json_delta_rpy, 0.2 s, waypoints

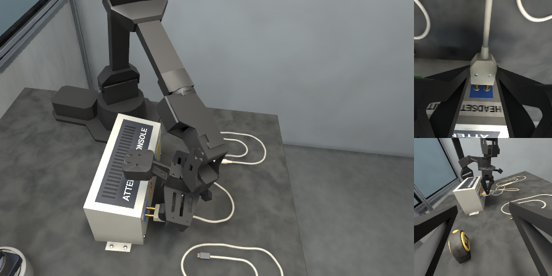R 322 -116 154, -23 97 -10, 94 19 -27, 66. L 260 163 76, -33 -3 -94, 11 -99 0, 30. Camera 331 -133 612, -2 69 -72, 98 15 11

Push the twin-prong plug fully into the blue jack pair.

{"right": {"position": {"x": -0.1, "y": 0.1, "z": -0.1}, "rotation": {"roll": 0.1, "pitch": 0.1, "yaw": -0.1}}, "left": {"position": {"x": -6.2, "y": -0.6, "z": 0.3}, "rotation": {"roll": -0.4, "pitch": -0.4, "yaw": 0.7}, "grip": 0.38}}
